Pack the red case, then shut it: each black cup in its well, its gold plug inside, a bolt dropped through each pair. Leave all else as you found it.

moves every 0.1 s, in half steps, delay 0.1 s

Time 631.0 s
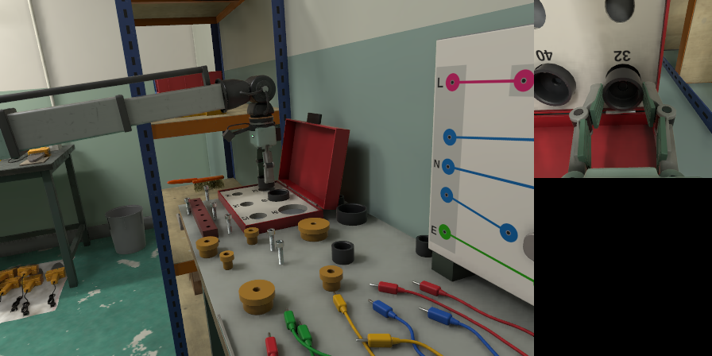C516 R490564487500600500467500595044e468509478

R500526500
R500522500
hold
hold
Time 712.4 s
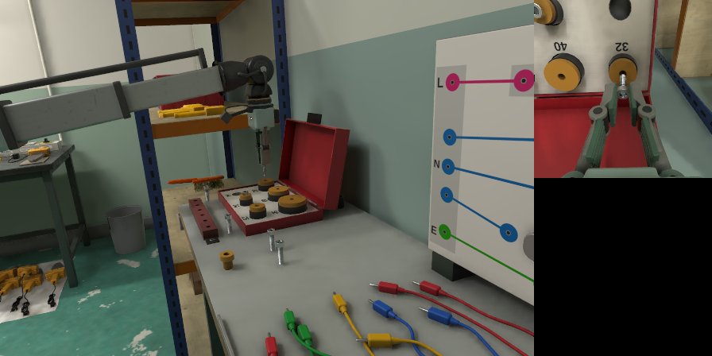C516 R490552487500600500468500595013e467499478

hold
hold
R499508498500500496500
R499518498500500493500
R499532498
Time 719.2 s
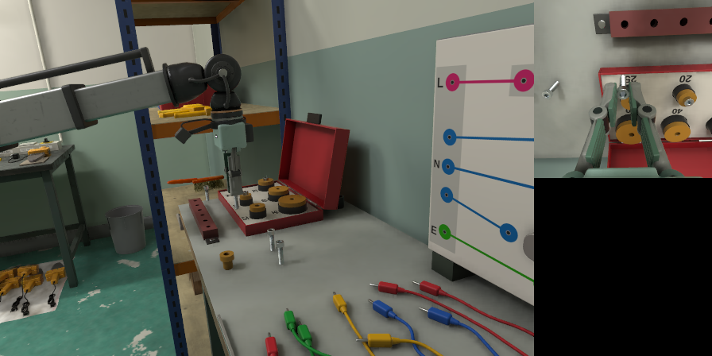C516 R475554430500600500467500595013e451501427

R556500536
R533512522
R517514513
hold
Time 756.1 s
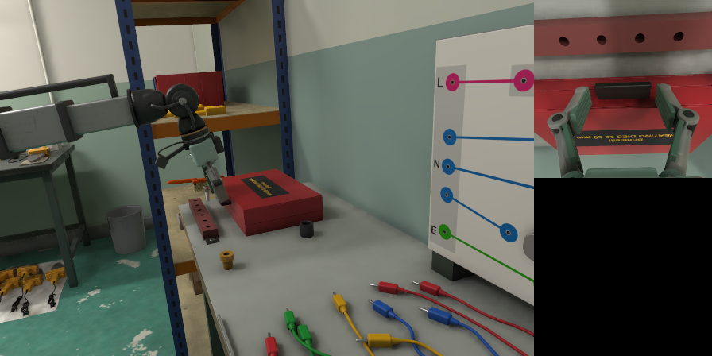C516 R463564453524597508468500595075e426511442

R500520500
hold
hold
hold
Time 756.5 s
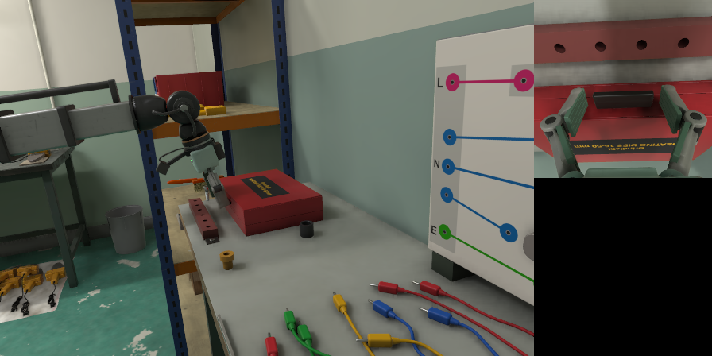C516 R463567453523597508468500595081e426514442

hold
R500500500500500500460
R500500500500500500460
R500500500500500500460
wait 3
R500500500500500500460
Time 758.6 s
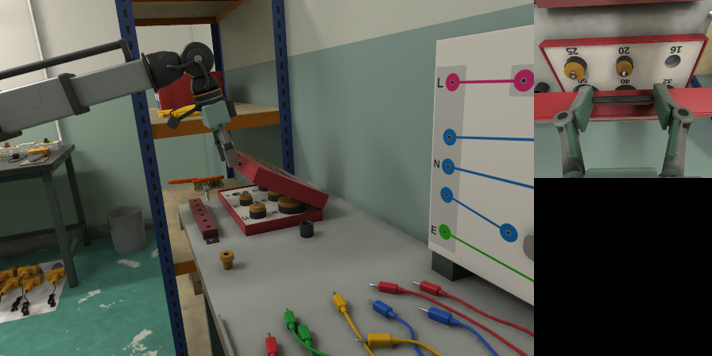C516 R472542456519598506468500595066e437492446

R595424530500500500500
R601434533500500500500
R605444536500500500500
R611456537500500500500
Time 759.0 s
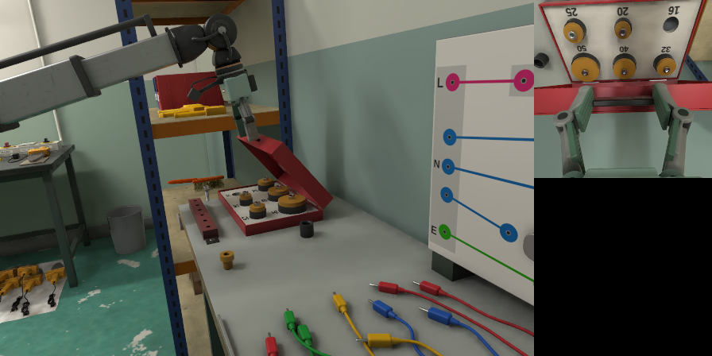C516 R483531460518598506468500595066e451481451

R614466539500500500500
R614478539498500501500
R612488539
R599496534500500500500
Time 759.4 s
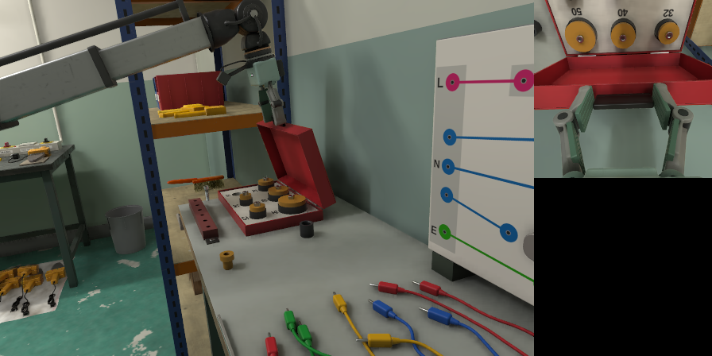C516 R501524466516598506468500595066e468474456

R586502528500500500500
R566506522
R550506516
R535504511
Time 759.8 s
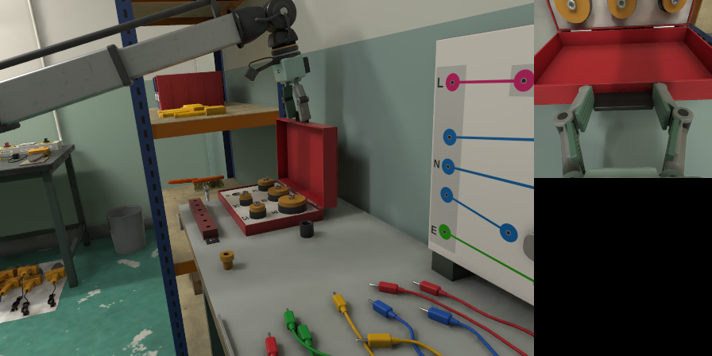C516 R515524471515599505468500595066e483474461

R526504507
hold
R509500504
hold
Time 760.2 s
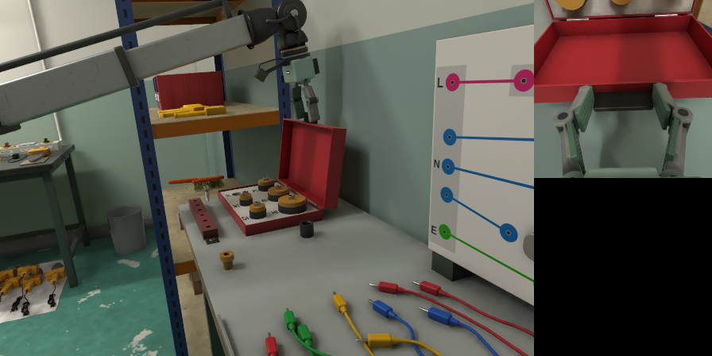C516 R519525472515599505468500595066e488474463

R503498501
hold
hold
R500498500499500498510
hold
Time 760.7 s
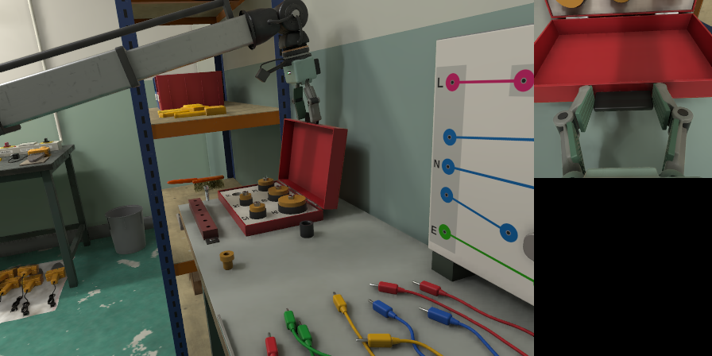C516 R520525472515599505468500595066e488474463

hold
hold
R500492500
R500476500
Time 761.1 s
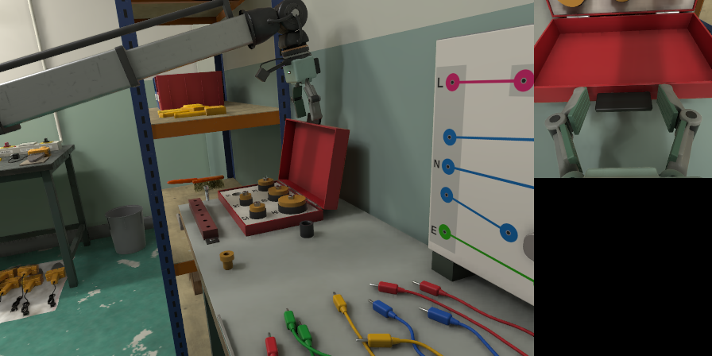C516 R520525472515599505468501595076e488474463

R497472492
R494482480
R484510456501500502500
R471540428500500504500
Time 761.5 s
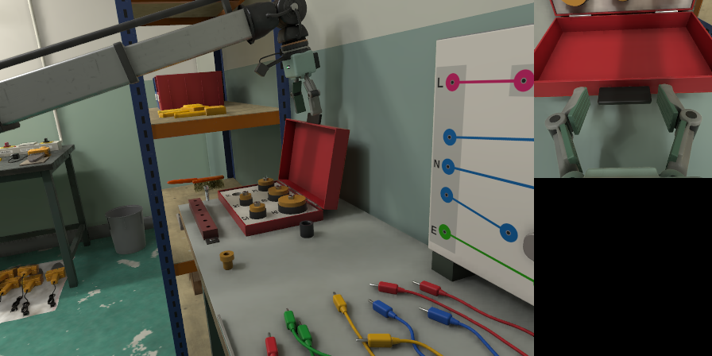C516 R520521472516599505468501595076e487471462

R461564404499500506500
R459580386498500508500
R468588374496500509500
R479592369496500512500
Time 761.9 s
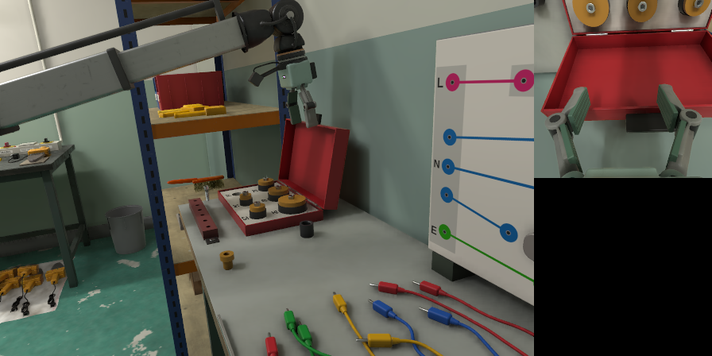C516 R515529460513599504468500595076e484478451

R489596365496500512500
R494598367496500512500
R495602371496500512500
R492604375496500512500
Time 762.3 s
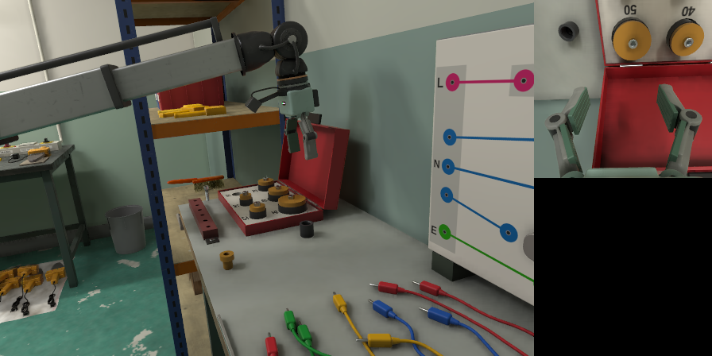C516 R512543440507600503467500595076e484490435

R491600388495500510500
R490588409495500508500
R491570437
R494548461498500504500
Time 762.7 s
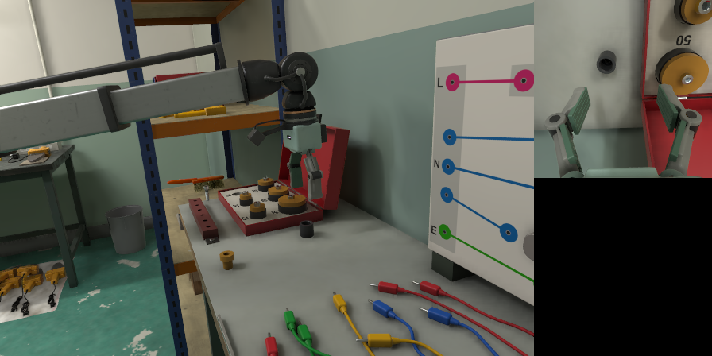C516 R511558422502600501467500595076e486504420

R496530479
hold
hold
hold
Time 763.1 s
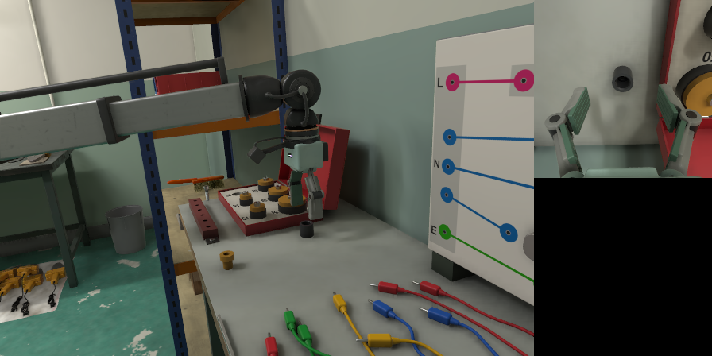C516 R511564417500600500467500595076e486509416

hold
R500500500500500500463
hold
hold
hold
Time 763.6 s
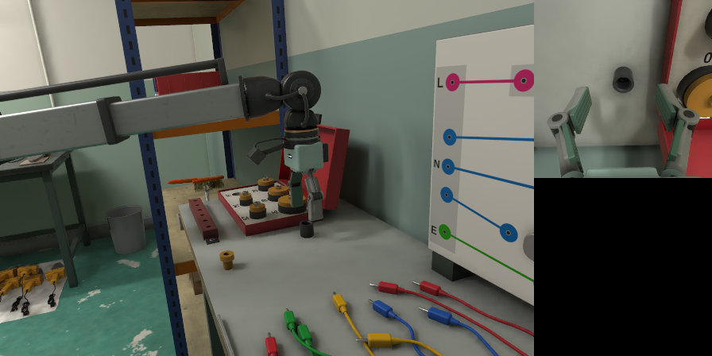C516 R510564417500600500467500595066e486509416

hold
hold
R500502500
R500510500
R500520500
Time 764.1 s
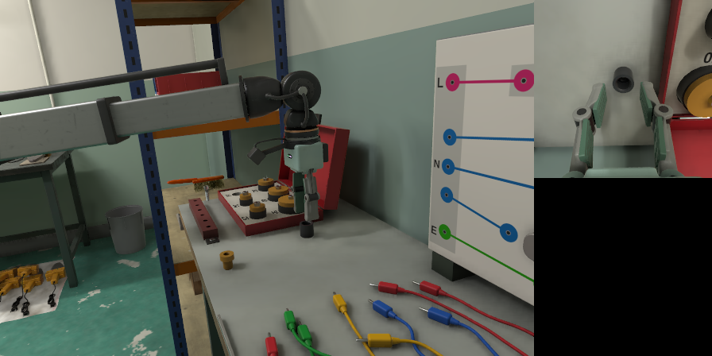C516 R510564417500600500467500595039e486509416

R500528500
R500534500
R500530500
R500524500
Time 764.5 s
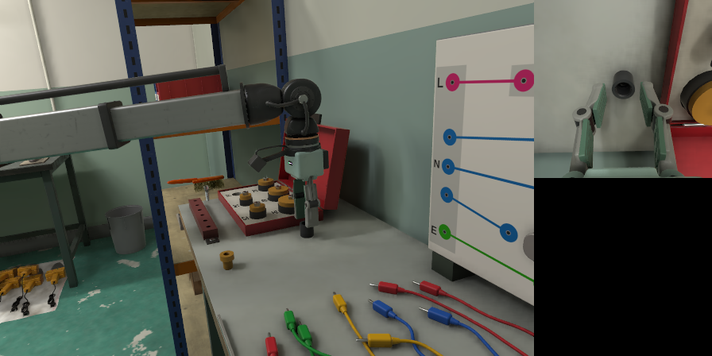C516 R511568417500600500467500595039e486512416

hold
hold
hold
hold
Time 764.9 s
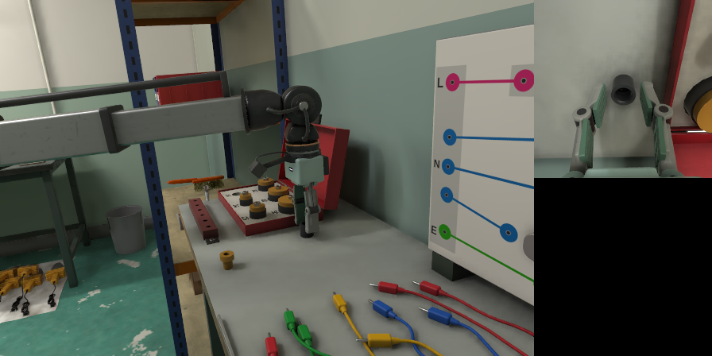C516 R510571417500600500467500595039e486515416

R500500500500500500461
hold
hold
hold
R500498500
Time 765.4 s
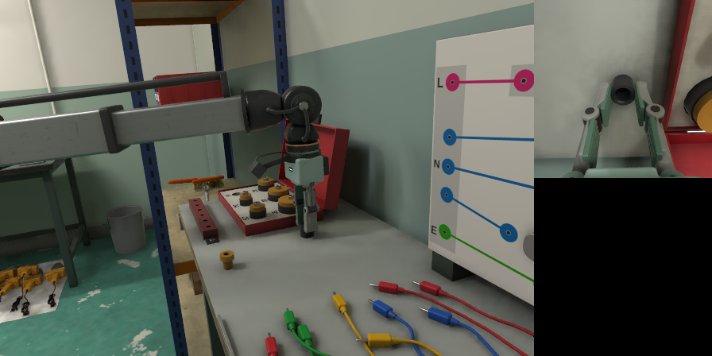C516 R510571417500600500467500595026e486515416

R498484501
R496466505
R484442524
R470426547
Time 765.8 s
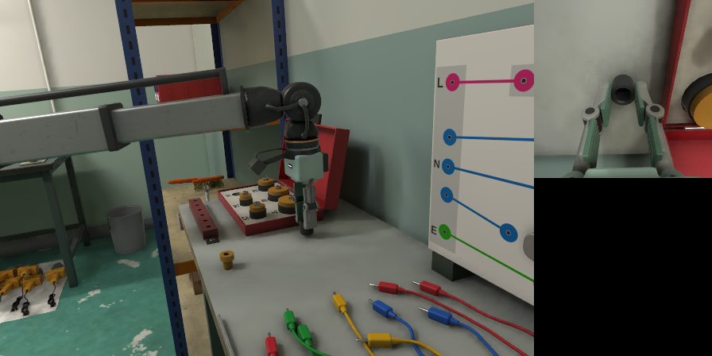C516 R510569417500600500467500595026e485513416

R452426575
R440434597
R430448610
R426462620
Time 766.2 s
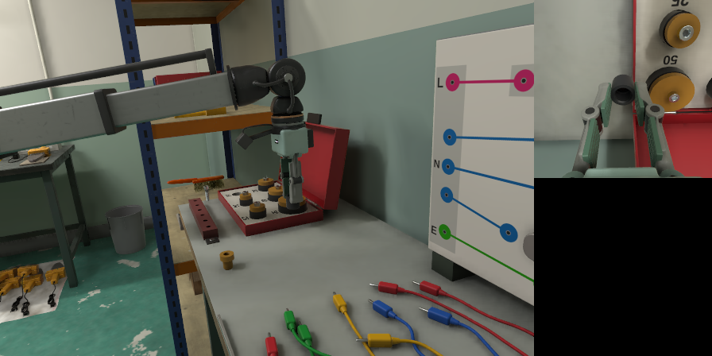C516 R504557428500600500467500595026e480504424

R423472622
R422482624
R421492625
R422500627
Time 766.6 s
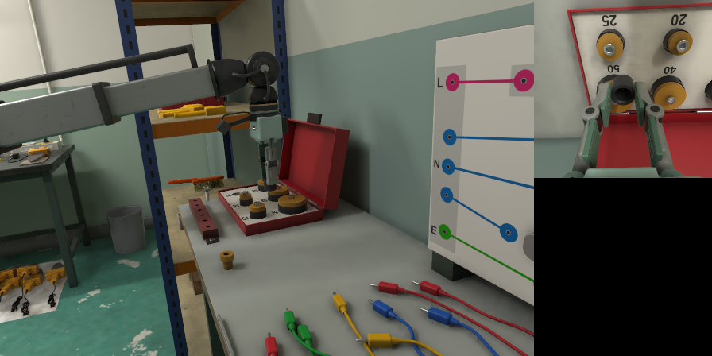C516 R492553446500600499467501595026e469500440

R421506625
R422514624
R425526621
R429536613
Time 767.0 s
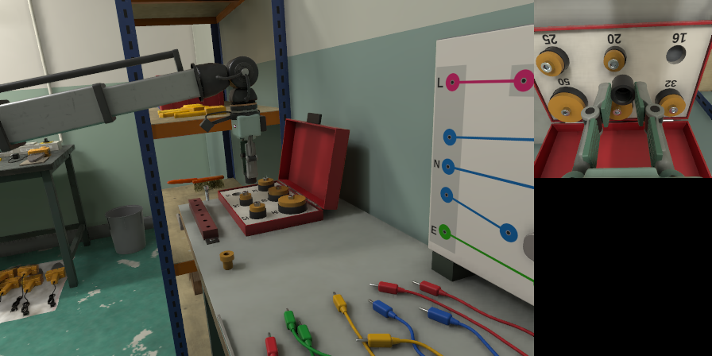C516 R480554465500600499467501595026e458500456

R443544590
R459546566
R475540539
R487530520
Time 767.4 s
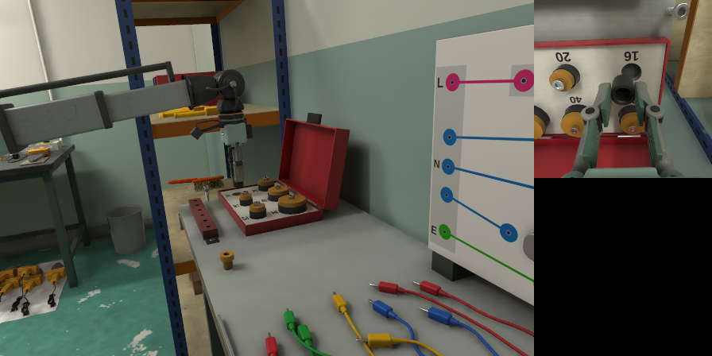C516 R472560479500600499467501595026e449505469

hold
hold
hold
hold
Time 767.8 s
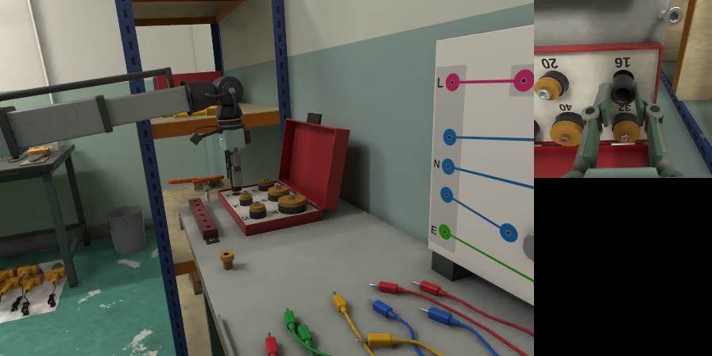C516 R471563481500600500467500595026e448509471

R500508500
R501514502
R501524502
R500528500
R500526500
